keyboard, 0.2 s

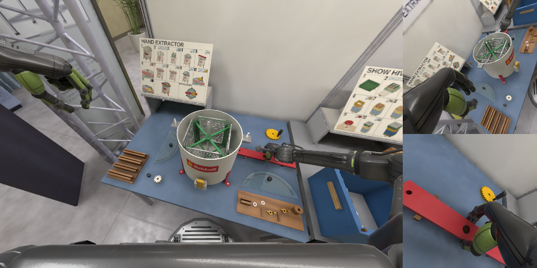R 367 671 391, 2 100 -1, 29 0 96, 41, tips 15 17 124, 23 73 125, 6 74 125, -10 40 58, -21 40 53. L -299 202 258, 0 100 0, -76 -1 -64, 15, tips 15 -32 124, 23 -62 125, 6 -62 125, -10 -40 66, -22 -39 60. Base. Camera 1396, 0 77 64, 100 0 0

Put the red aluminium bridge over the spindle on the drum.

R> r25 w1 x15 little 0 1 -1
